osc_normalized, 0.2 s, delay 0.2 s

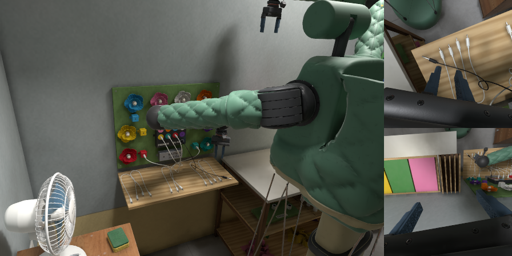R 659 -339 883, 0 0 -100, 0 100 0, 110. L 629 -28 158, -15 14 -98, 69 72 0, 28. Base. Camera -402 910 906, 76 -53 -38, -56 -83 5

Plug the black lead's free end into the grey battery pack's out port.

[0.000, 0.000, 0.000, 0.000, 0.000, 0.000, -1.00, -0.032, -0.058, -0.122, 0.050, 0.156, 0.423, 0.49, 0.000, 0.000, 0.000]
